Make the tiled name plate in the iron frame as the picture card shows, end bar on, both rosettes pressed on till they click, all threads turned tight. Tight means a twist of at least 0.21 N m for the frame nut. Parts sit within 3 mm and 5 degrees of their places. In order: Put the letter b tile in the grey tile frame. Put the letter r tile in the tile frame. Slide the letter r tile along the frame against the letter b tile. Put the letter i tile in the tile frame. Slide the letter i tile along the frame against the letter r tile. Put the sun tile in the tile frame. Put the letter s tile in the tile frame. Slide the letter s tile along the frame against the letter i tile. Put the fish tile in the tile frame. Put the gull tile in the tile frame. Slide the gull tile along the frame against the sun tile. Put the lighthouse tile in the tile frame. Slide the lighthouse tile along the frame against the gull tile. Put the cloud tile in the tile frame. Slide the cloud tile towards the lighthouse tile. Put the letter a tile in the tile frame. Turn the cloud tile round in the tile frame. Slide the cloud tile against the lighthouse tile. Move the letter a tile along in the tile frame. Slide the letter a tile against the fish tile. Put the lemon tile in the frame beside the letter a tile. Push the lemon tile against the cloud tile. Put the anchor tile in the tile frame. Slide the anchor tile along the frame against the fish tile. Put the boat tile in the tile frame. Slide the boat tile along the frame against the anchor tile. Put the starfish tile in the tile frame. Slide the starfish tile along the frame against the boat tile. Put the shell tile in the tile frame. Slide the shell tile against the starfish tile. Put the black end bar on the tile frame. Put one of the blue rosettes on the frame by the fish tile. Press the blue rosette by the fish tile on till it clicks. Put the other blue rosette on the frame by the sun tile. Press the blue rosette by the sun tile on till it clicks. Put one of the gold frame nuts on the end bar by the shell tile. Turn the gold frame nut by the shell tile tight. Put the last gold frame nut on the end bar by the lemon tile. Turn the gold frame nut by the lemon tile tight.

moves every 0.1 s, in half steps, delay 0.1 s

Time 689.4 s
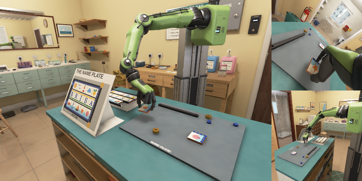C519 R511574403498599489581495441033t515514624i515579625m507545563r490542556e512477465

R498452499e502450493
R499456498e501450496
R500458500e501452496
R500456500e501450496
R500456500e501452498
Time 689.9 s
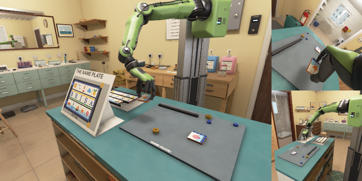C519 R511561403499599489581495441033t515514624i515579625m507545563r490542556e512464464

R499460498e501452498
R499470498e500456500
R499486498e500472500
hold
hold
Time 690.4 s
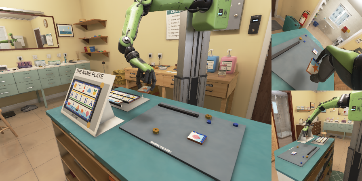C519 R511551403497599489580495441033t515514624i515579625m507545563r490542556e512453465

hold
hold
hold
R496512499502508501500
R491522505504516501500
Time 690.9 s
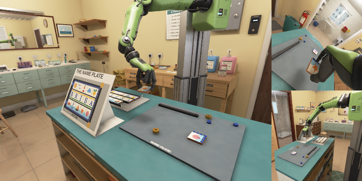C519 R511551403497599489580495441033t515514624i515579625m507545563r490542556e512453465

R483538511509532502500
R476548518511546503500
R469554524512556505500
R469556528512560505500
R468554533510562505500
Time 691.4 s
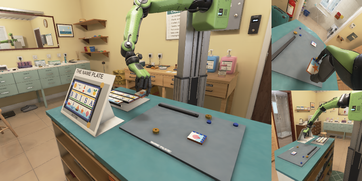C519 R506559408493600498558502419033t515514624i515579625m507545563r490542556e511456469

R469550534508562506500
R467548537506562507500
R468544539504562505500
R469540543502562506500
R470536546500562508500
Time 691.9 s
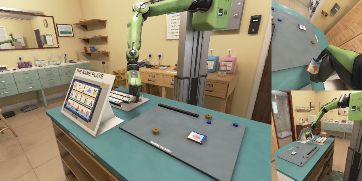C519 R498570418492599510506510401033t515514624i515579625m507545563r490542556e510460477

R469532549498562509500
R469526551497560509500
R472520552495558510500
R476516551495552510500
R482512539494538508500
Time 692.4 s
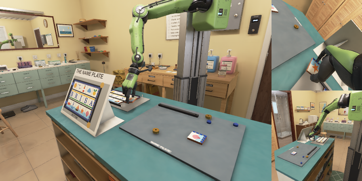C519 R490575432491599512453506412033t515514624i515579625m507545563r490542556e509464484

R488508524495524506500
R495504510499512502500
R499504502501504502500
hold
hold
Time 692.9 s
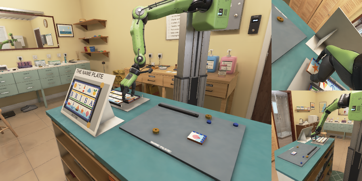C519 R487576439489599511435501424033t515514624i515579625m507545563r490542556e509465487

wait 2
R499506496
R499508496
hold
R501508496
hold
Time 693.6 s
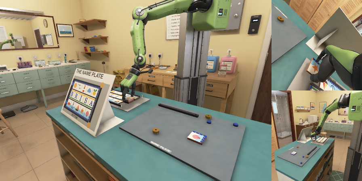C519 R487576439489599511435501424033t515514624i515579625m507545563r490542556e509465488

hold
R498514499498500501500
R501526502t501509500i500490499m500500499r500501499
R505538503
R507542502
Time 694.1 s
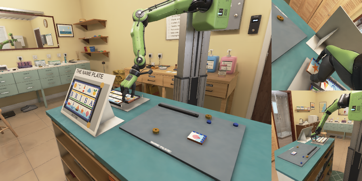C519 R487579439489599510435501424033t515513624i515579625m507545563r490543556e510469491

R506540500498500501500
R501532498
R499526496
R499522498498500499500
R502516499
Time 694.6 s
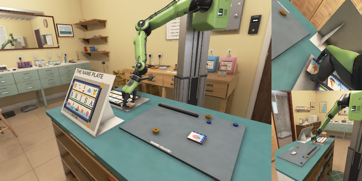C519 R488587439488599509436500424034t515513625i515578625m507545563r490543556e515482498

R501510498
hold
hold
hold
Rt501504500i501495500
Rt501500500i501500500
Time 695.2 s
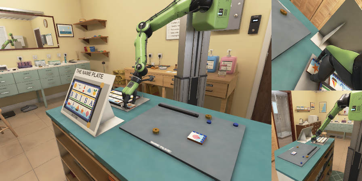C519 R489588439489599509436500424034t514513625i515579625m507545563r490543556e516483498

Rt500498500i500501500
Rt500497500i500503500
Rt500496500i500504500
Rt501494500i500506500m500499503r500499502
Rt501494500i500506500m500499507r500499505
Rt501494500i500505500m500499509r500499506
Rt502495500r500499505
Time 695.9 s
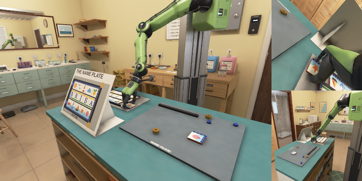C519 R489588439489599509436500424040t514509624i515585625m507544566r490543558e516484498

R500506500500500500500m500500505r500499505
R499500498r500498504
R501488496499500498500r500499503
R507482496497500490500t500505500i500495500
R516486499495496483500t500511500i501490500m500500497r500500497
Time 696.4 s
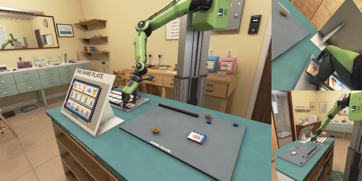C519 R489587439490599508436500423046t516505624i515588625m507543574r490540565e515482498

R527494500494494473500t499501500i500498500m499500500r500500501
R535498498492496465500t499498500i500503500r500500501
R539500497490502461500m500500502
R539504497490510461500t500499500i500502500
R531510499489514464500
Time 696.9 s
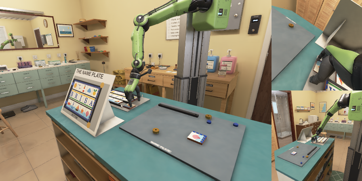C519 R498584439518598501438512422042t514508625i515586625m506543574r490540566e512474496

R516522506488520468500
R501524510489516476500
R491518511493508483500
R484510509497502490500
R479508508
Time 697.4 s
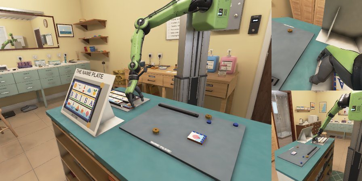C519 R501586442539592491434521428042t515508625i515586625m506543574r490540566e514478500

R481508508
R483508507501498502500
R489508505
hold
hold
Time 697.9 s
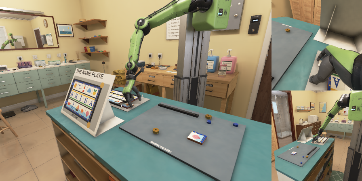C519 R498586444539591491434521428042t515508625i515586625m506543574r490540566e514478500

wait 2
R487506506502500501500
R474506516503500503500
R457506530503500503500
R447508539503500503500
R441508547503504503500
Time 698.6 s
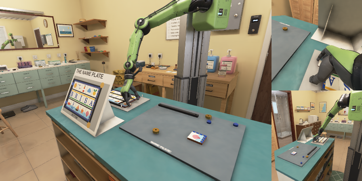C519 R493586447538592493434521428042t515508625i515586625m506543574r490540566e514478501

R442508544503506503500
R452506535501506504500
R467500522502504501500
R479484508505500496500
R487468500508498491500
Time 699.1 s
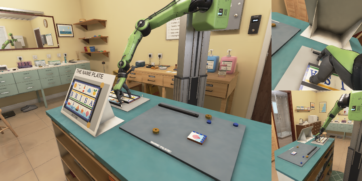C519 R481586458535593493431521431042t515508625i515586625m506543574r490540566e515479503

R494466493509496487500
R496470495506496486500
R494468493503494482500
R489462493498492480500
R490450495494490475500
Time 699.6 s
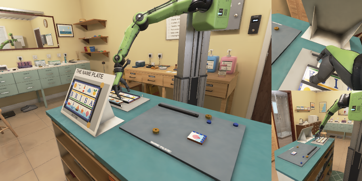C519 R480576458545589499436532430042t515508625i515586625m506543574r490540566e511470498

R491438497493488471500
R493430498495488468500
R496432501497488470500
R499446502498490478500
R499464502498494486500
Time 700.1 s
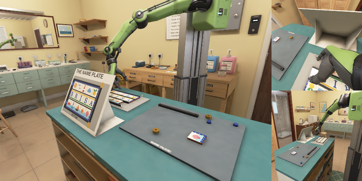C519 R479558457566575502452543423042t515508625i515586625m506543574r490540566e510467494

R498484501500498492500
hold
hold
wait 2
B500500503
B500500513
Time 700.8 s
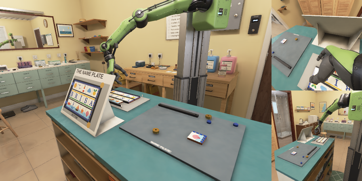C519 R480553458570571503457546422042t515508625i515586625m506543574r490540566e510467493

B500500528
B500500544
R498506494500498500500 B500500556
R498506492 B500500566
R499504494 B500500572
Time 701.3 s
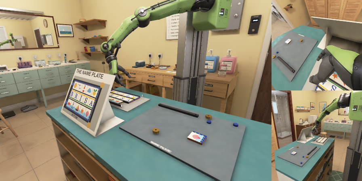C519 R488553442570571511466545417042t515508625i515586625m506543574r490540566e514467480

B500500576
B500500577
B500500574
B500500568
B500500559
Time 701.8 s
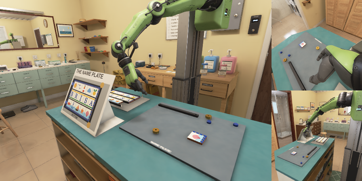C519 R511553410565571527488545412042t515508625i515586625m506543574r490540566e529466451

B500500548
R494506499 B500500534
R494506501 B500500518
hold
R492506500
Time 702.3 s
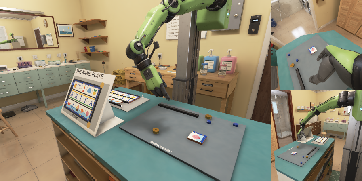C519 R533553391559571539504546411042t515508625i515586625m506543574r490540566e541466437

R494506499
hold
hold
hold
R497510497
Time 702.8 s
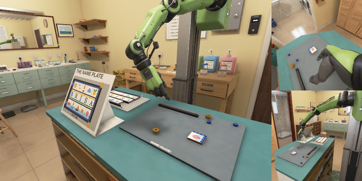C519 R533553392559571538503545411042t515508625i515586625m506543574r490540566e541467437

R497520497e500514498
R497536497e500530498
R497552497e500540500
R497564497e500548500
R497564497e500548502
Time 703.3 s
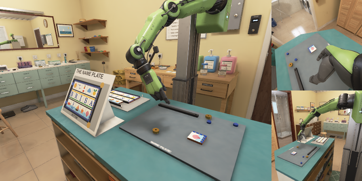C519 R533557392559571539504545411042t515508625i515586625m506543574r490540566e541472437

R495560495e500548500
R495556495e500546498
R495552495e500546498
R495546497e501544496
R495530497e501532494
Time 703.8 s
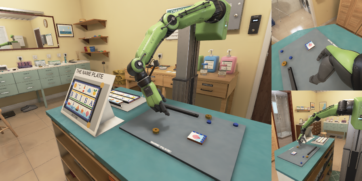C519 R533572392559571538503545411042t515508625i515586625m506543574r490540566e541485437

hold
hold
hold
R499506498
hold
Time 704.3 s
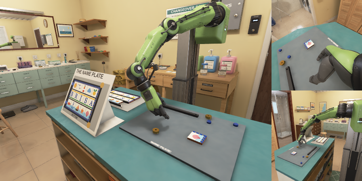C519 R533575392559571539504545411042t515508625i515586625m506543574r490540566e541489437

R500508494498498501500
R505508489493490502500
R514508477486480507500
R523512465477468511500
R530514454470458513500
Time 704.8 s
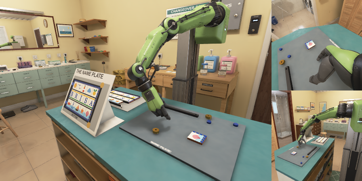C519 R534576390555574539509541409042t515508625i515586625m506543574r490540566e541489436

R533514449465452516500
R534510445463448518500
R534510445463450518500
R535508443462450519500
R535506443462450519500
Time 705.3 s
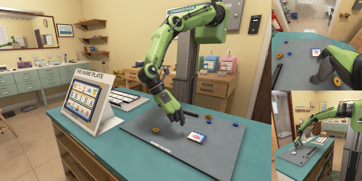C519 R542578377528591531543517412042t515508625i515586625m506543574r490540566e545487430

R535502441464452520500
R532502444466454520500
R529500451471460518500
R521500464478472513500
R512502476486484507500
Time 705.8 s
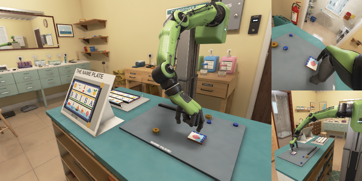C519 R550578363503600508575503434042t515508625i515586625m506543574r490540566e548484424

hold
hold
hold
hold
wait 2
R513520497498504500500
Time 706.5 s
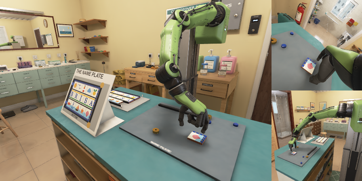C519 R551577360499600502579502439042t515508625i515586625m506543574r490540566e549484423

R525534498496510501500
R531540499496510501500
R527540498493510502500
R517538498490506506500
R507534498490502508500
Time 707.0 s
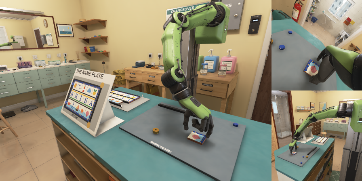C519 R557583361499600499575500434042t515508625i515586625m506543574r490540566e548486425

R500528498490500508500
R500522498492500506500
hold
hold
R499512496500500500500
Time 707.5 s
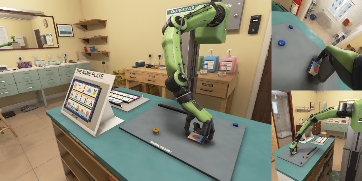C519 R558588361493599492574500433042t515508624i515586625m506543574r490540566e547488427

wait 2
Rt500504500i500495500
Rt500512500i500489500
hold
Ri501495500
R497512497i501495500
